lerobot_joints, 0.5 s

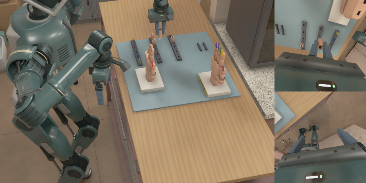R joints 129 64 -92 110 -61 114 -128, 352 -298 1219, 0 0 -100, 0 -100 0, 110. L joints 114 50 -111 94 105 -87 -30, 489 277 1061, 1 0 -100, -94 -35 -1, 18. Torso joints 423. Base. Camera 619 -1283 2215, -11 70 -70, 99 15 0
{"right_j1.pos": 129.1, "right_j2.pos": 63.8, "right_j3.pos": -92.4, "right_j4.pos": 109.6, "right_j5.pos": -61.5, "right_j6.pos": 114.1, "right_j7.pos": -128.5, "right_grip.pos": 100, "left_j1.pos": 114.1, "left_j2.pos": 50.4, "left_j3.pos": -110.9, "left_j4.pos": 93.8, "left_j5.pos": 104.6, "left_j6.pos": -86.8, "left_j7.pos": -29.5, "left_grip.pos": 16, "t1.pos": 423.3, "forward.pos": 0.0, "left.pos": 0.0, "turn_left.pos": 0.0}

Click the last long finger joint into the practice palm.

{"right_j1.pos": 129.1, "right_j2.pos": 63.9, "right_j3.pos": -92.4, "right_j4.pos": 109.7, "right_j5.pos": -61.5, "right_j6.pos": 114.0, "right_j7.pos": -128.4, "right_grip.pos": 100, "left_j1.pos": 116.7, "left_j2.pos": 37.5, "left_j3.pos": -106.5, "left_j4.pos": 97.9, "left_j5.pos": 110.5, "left_j6.pos": -87.4, "left_j7.pos": -13.0, "left_grip.pos": 0, "t1.pos": 423.9, "forward.pos": -0.1, "left.pos": 0.0, "turn_left.pos": 0.0}
